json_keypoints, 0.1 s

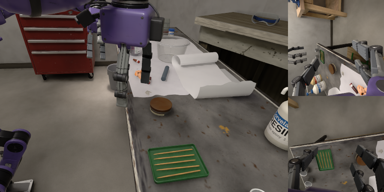R 693 -265 963, -1 0 -100, 36 93 -1, 96. L 607 99 925, -1 -82 -57, -23 56 -79, 94. Camera 657 -597 1169, 17 81 -56, 98 -17 5
{"right": {"points": [693.3, -264.1, 1083.1, 671.8, -318.7, 963.4, 713.4, -210.5, 962.7]}, "left": {"points": [608.6, 197.3, 994.2, 593.8, 131.0, 880.0, 620.4, 67.1, 970.6]}}

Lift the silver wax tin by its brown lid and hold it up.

{"right": {"points": [708.4, -247.9, 1067.1, 685.1, -301.1, 947.1, 732.3, -195.2, 947.0]}, "left": {"points": [604.9, 191.0, 971.9, 588.7, 107.3, 870.0, 619.7, 59.0, 968.6]}}
